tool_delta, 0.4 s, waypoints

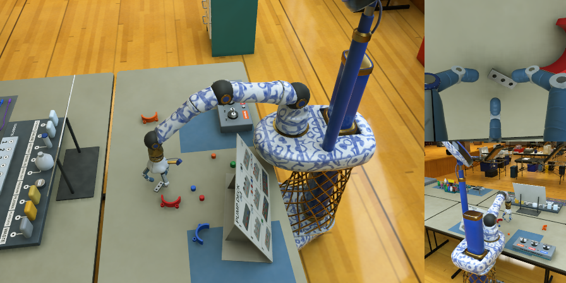R -246 1333 1029, 0 100 -1, -45 -1 -89, 54, tips 0 -35 136, 30 18 136, -30 18 136. Base. Camera 2166, -1 73 69, 100 1 0

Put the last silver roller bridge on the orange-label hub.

R499501523500500500482t500511497i491494497m509495497 B500500500
